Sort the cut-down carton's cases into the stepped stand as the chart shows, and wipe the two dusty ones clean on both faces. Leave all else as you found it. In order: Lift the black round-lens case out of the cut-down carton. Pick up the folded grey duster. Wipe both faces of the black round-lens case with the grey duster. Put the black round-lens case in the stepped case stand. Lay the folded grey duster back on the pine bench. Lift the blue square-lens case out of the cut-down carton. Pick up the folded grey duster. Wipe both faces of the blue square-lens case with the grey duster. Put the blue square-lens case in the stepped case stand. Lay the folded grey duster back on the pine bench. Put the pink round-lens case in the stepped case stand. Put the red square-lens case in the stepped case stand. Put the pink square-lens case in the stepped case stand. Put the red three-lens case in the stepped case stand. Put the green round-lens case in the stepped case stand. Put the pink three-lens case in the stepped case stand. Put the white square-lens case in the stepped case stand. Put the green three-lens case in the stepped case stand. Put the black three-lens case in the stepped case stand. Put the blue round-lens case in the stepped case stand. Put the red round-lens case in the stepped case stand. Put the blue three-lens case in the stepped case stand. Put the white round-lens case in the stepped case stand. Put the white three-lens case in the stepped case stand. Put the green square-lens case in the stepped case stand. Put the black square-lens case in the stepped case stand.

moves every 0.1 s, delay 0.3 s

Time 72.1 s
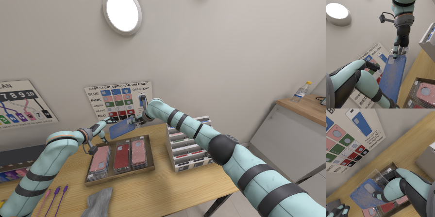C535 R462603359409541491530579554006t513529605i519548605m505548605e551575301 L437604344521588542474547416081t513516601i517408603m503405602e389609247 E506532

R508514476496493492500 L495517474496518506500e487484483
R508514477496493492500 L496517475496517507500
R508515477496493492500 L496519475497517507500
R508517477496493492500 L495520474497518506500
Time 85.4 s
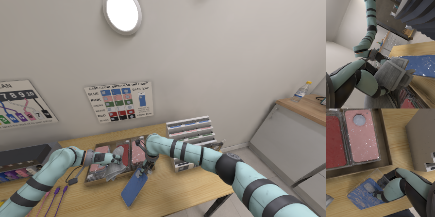C535 R477646316444562446543578546006t513530604i520549605m506548606e558591295 L444627326532590530407536490011t512481605i518458606m503457607e385605245 E506532

L476487528491491502500
L483490520494493502500
L490493511496496501500
L496495504
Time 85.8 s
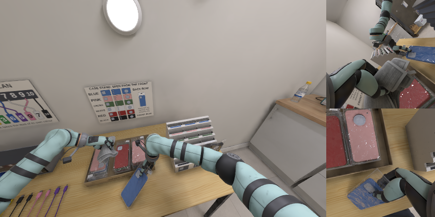C535 R477646316444562446543578546006t513530604i520549605m506548606e558591295 L431621341527594519410532471010t511481605i518458605m503457607e381596258 E506532

hold
L501499498
L501499498500499500500
hold
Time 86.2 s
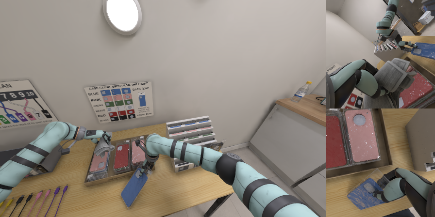C535 R477646316444562446543578546006t513530604i520549605m506548606e558591295 L428620344526595517411530467010t511481605i518458605m503457607e381593261 E506532

R501497499
R501492499500500499500
R501485499502499498500
R504477499506497498500
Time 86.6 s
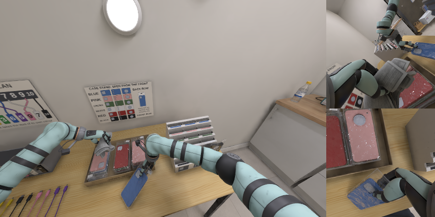C535 R477646316444562446543578546006t513530604i520549605m506548606e558591295 L428620344526595517411530466010t511481605i518458605m503457607e381593260 E506532

R508472500510495498500
R511477501513493500500
R513484502515492502500 L501498499500500501500
R515487503516492503500
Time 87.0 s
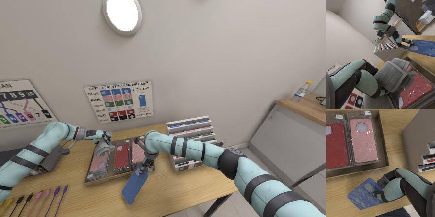C535 R478637317448569449543572554006t513530604i520549605m506548606e561585298 L428620344526595517411530466010t511481605i518458605m503457607e381593260 E506532

R515487503517492503500
R515487503517492502500 L504499498499499500500
R515488503516492502500 L507499497498499500500
R515488503516492503500 L513500495497499499500
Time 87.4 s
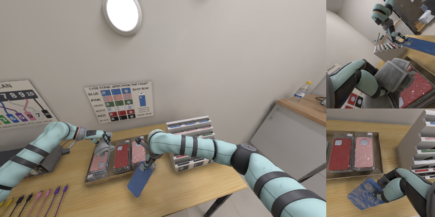C535 R484632319451578462533557575006t513530604i520549605m506548606e571584298 L428620344525595517411529466010t511481605i518458605m503457607e381593260 E506532

R515488502516492503500 L519500493495498499500
R515489502517492503500 L525501492493497499500
R515490501517492502500 L530502490492497498500
R516491500517492502500 L533502489492497498500e506506506
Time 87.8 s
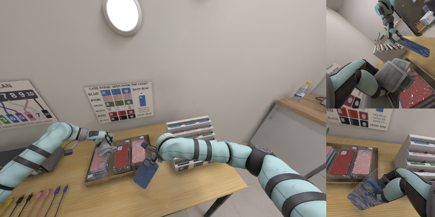C535 R491627321452584477521537591006t513530604i520549605m506548606e581584296 L433621342526596512412529463010t511481605i518458605m503457607e381593261 E506532

R516492499516492502500 L534503489491496498500
R516492497516492502500 L535503489490496498500
R516494496517492502500 L535502489491496498500
R516496494517492501500 L534502489491496498500
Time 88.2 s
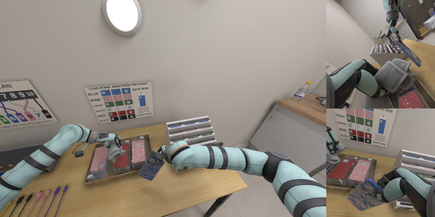C535 R497623322451587493508512599006t513530604i520549605m506548606e591586291 L447623338528596501415526455010t510481605i518458605m503457607e383595263 E506532

R517497493517492500500 L534503489491496498500
R517498491516492500500 L534503489491496498500
R517500489516491501500 L534503489491496497500
R517501488517491500500e525502477 L535503489491497497500e515511512
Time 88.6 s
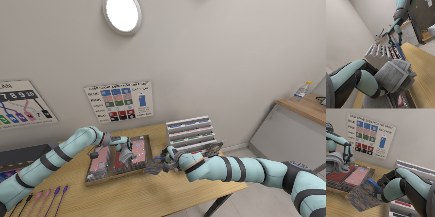C535 R504622321450586510495486599006t513530604i520549605m506548606e601589284 L462625333531594490418521446010t510481605i518459605m503457607e386597268 E506532

R518503487517492499500e523502477 L535503489491497498500e517512512
R518505485517492499500e523503473 L534503489490496498500
R518506482517491499500 L534503489490496498500
R518507481517492498500 L534503489491496498500
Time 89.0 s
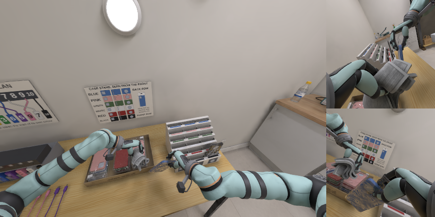C535 R511622317448582524483462591006t513530604i520549605m506548606e612590274 L478627328535591478422516440010t509481605i518459605m503457607e392601273 E506532

R518509480516492498500 L534503489491496498500
R518509479516492498500 L533503489491496498500
R518509479517492498500e516503465 L533503489491496498500
R518509479517491498500e513502466 L532503490492496498500
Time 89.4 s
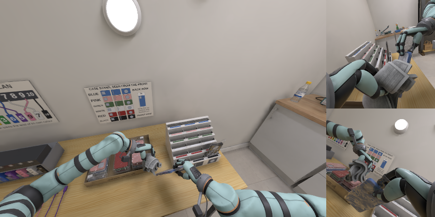C535 R519626309447576538470441575006t513530604i520549605m506548606e621593260 L493629324540586467426509433010t509481605i518459605m503457607e400605279 E506532

R517511480517491498500e510502468 L530503491492496498500
R515519483515493498500e505504475 L525502492493497498500
R512526486511494498500 L520502492494498499500
R506523492506496499500 L513501495496498499500
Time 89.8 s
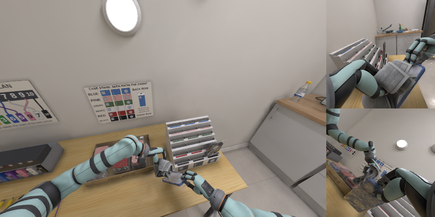C535 R527630300444567549459426554006t513530604i520549605m506548606e627593245 L507630319544580459430502428010t508481604i518459605m503457607e409610282 E506532

R500516496 L507500497t509461484
R499507499501500500500
hold
R499499499 L499498499
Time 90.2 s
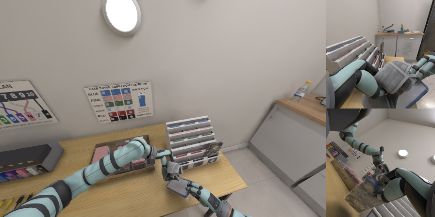C535 R530640297442562552455422543006t513530604i520549605m506548606e626596241 L514632317547576455432498427010t508481604i518459605m503457607e414612283 E506532

hold
hold
hold
R499498500
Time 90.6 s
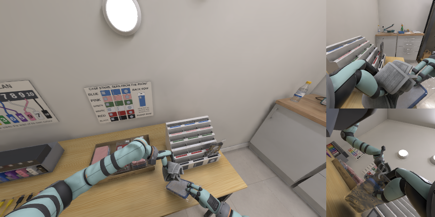C535 R530641297442562553455422543006t513530604i520549605m506548606e626596241 L514632317547576455432499427010t508481605i518459605m503457607e414612283 E506532

R498498500 L498499499
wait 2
R499499499 L499498499
hold
L501500498
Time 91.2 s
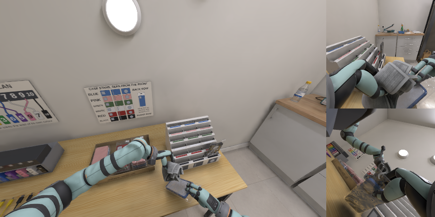C535 R530641297442562553455422543006t513530604i520549605m506548606e626597241 L514632317547576455432499427010t508481605i518459605m503457607e414612283 E506532

R499501499501500501500 L505504495499500500500e506507496
R499503499502500502500 L510509489
R500504498502500502500 L518516481
R500504498502500502500 L521519478
R500504498502500502500 L520519480
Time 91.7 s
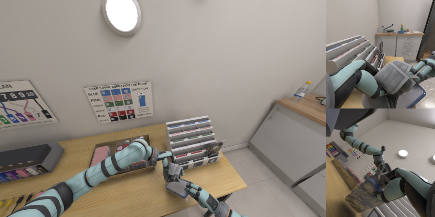C535 R530642297441560554457420542006t513530604i520549605m506548606e625598241 L516634315547576455432498427010t508481605i518459605m503457607e417614282 E506532

R500504498502500502500 L515515485
R499503499502500502500 L509511490
R499502499 L499506487
L483501476
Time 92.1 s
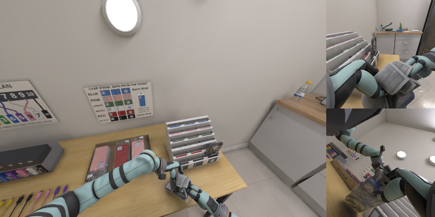C535 R530644297439557555459418540006t513530604i520549605m506548606e624599242 L525642307546576455432498427010t507481604i518459605m503457607e423620277 E506532

L482500479
R498498501 L501503504
L508503512
L496498492
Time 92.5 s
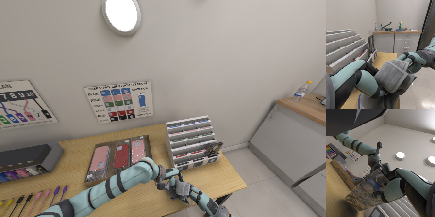C535 R530645296439556556460417539006t512529604i520547605m506548606e623600241 L521644300547576455432498426010t508481605i518459605m503457607e418622271 E506532

L491497485
L503500504e507502500
L507501511500500499500e512501506
L496498493
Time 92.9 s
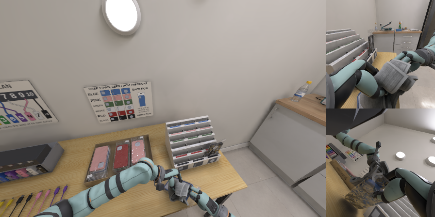C535 R530645296439556556460417539006t512529604i520547605m506548606e623600241 L521644300547576455432498427010t508481605i518459605m503457607e418621271 E506532

L482504487
L476518504
L474530523
L473535530
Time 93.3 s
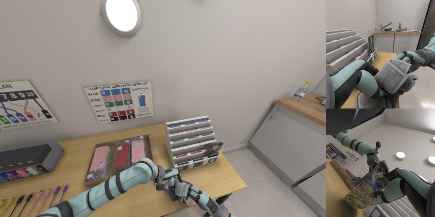C535 R530645296439556556460417539006t512529604i520547605m506548606e623600241 L519645300547576455432498427010t508481605i518459605m503457607e417622269 E506532

L482529530
L503516527
L520499514
L529481492
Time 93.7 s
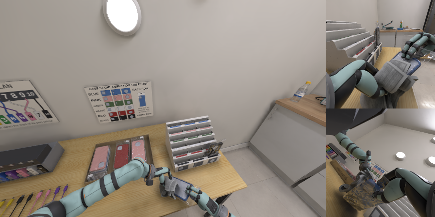C535 R530645297439556556460417539006t512529604i520547605m506547606e624600242 L510658312547575454432498427010t508481605i518459605m503457607e414619272 E506532

L531470476e513506499
L530466469e514507496
L517472467
L493485466
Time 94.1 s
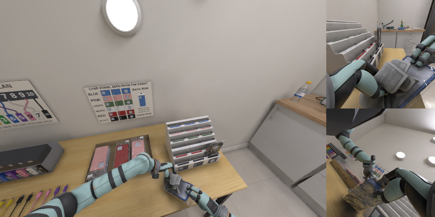C535 R530645296439556556460417539006t512529605i520547605m506547606e624600241 L520651312547576454432498427010t508481604i518459605m503457607e420619276 E506532

L486496478
L502502505
L508502513
L496498492
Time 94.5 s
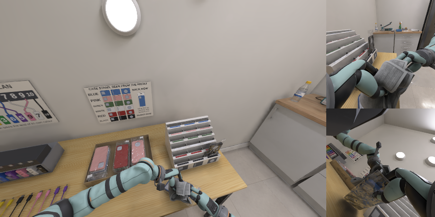C535 R530645296439556556460417539006t512529604i520547605m506547606e623600242 L521644300547576455432499426010t508481605i518459605m503457607e418621272 E506532

L484502486
L480517507
L480529528
L478534536e498496507
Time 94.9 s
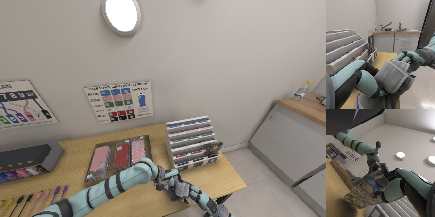C535 R530645296439556556460417539006t512529604i520547605m506548606e623600241 L519645300547576455432498427010t508481605i518459605m503457607e416621271 E506532

L488523525
L511496501
L525475479
L522468465
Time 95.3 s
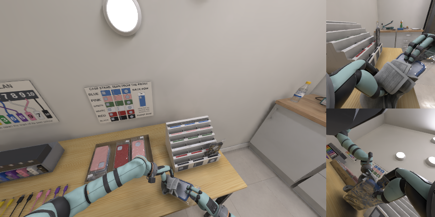C535 R530645297439556556460417539006t512529604i520547605m506547606e624600242 L512656313547575454432498427010t508481605i518459605m503457607e416619274 E506532

L512471467
L502480485
L491484503500501500500
L481480513501502500500
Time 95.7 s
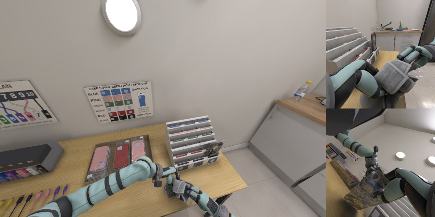C535 R530645297439556556460417539006t512529604i520547605m506547606e623600242 L520645302547576455432498427010t508481605i518459605m503457607e417620273 E506532

L473480512504505501500
L467488503507510503500e474482504
L463494495509513503500
L463498492511514503500
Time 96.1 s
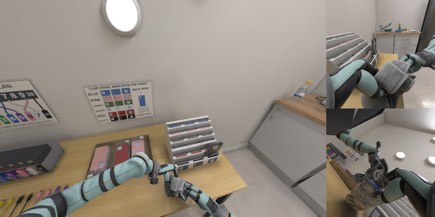C535 R530645297439556556460417539006t512529604i520547605m506547606e623600241 L513638306544578456429500429010t508481605i518459605m503457607e411614277 E506532

L463500491511514504500t508460483
L463500491510514504500
L464500491510514504500
L464501491511514504500
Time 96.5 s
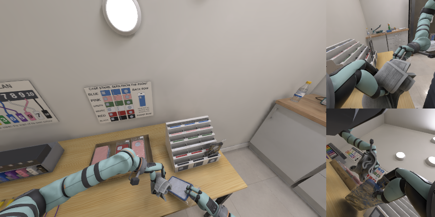C535 R530645297439556556460417539006t512529604i520547605m506547606e624600242 L497637304532587461417506445011t509481605i518459605m503457607e398607275 E506532

L464500491511515504500
L464500490510515505500e480481486
L464501491510514505500
L464501491511514504500
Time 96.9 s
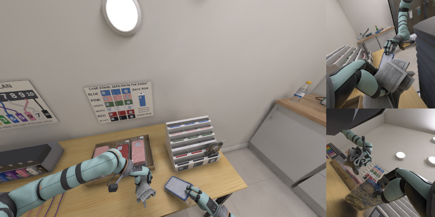C535 R530645297439556556460417539006t512529604i520547605m506547606e624600242 L482638301521593470408508462011t510482605i518459605m503457607e389600271 E506532

L463501490511514504500
L463500490510514505500
L471500492508512504500
L486500496
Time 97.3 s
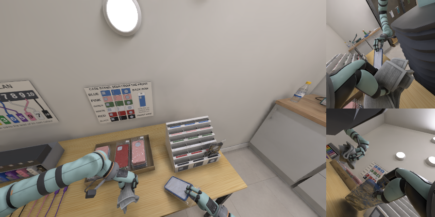C535 R530645297439556556460417539006t512529604i520547605m506547606e624600242 L464639297509598484401507486011t512482605i518459605m503458607e378589261 E506532

L497499498501502501500
hold
hold
hold
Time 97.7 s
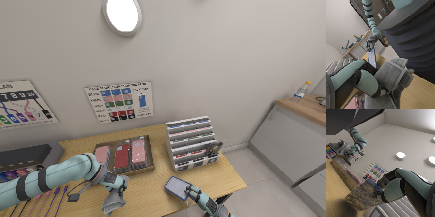C535 R530645297439556556460417539006t512529604i520547605m506547606e624600242 L456639296505599491400504497011t512482605i518459605m503458607e375584257 E506532

hold
hold
R501499498
hold
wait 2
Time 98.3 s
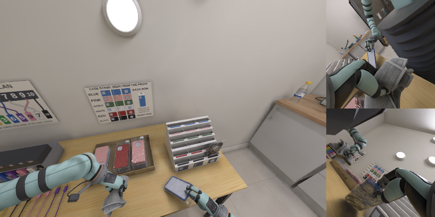C535 R530645297439556556460417539006t512529604i520547605m506547606e624600242 L456639296504599491400504497011t512482605i518460605m503458607e375583257 E506532

L488499497504505502500
R500498499 L477500494507509503500
L479500494506508503500
R500498499 L487499495504505502500
L494498498502503501500
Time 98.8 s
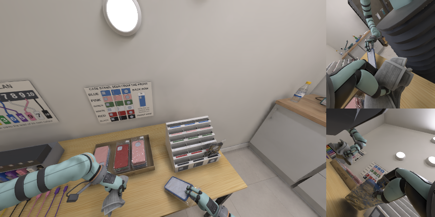C535 R530646297439556556460417539006t512529604i520547605m506547606e624600242 L452640295502600495400502502011t513482605i518460605m503458607e373580254 E506532

hold
hold
hold
hold
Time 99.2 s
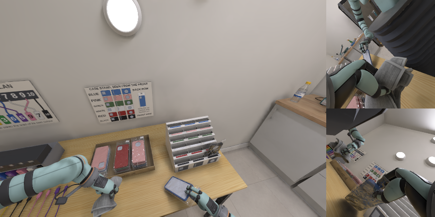C535 R530645297439556556460417539006t512529604i520547605m506547606e624600242 L447640294500600499400500509010t513482605i518460605m503458607e372577253 E506532

hold
L494500497
L486502495
L475507492
L467514490e494489478
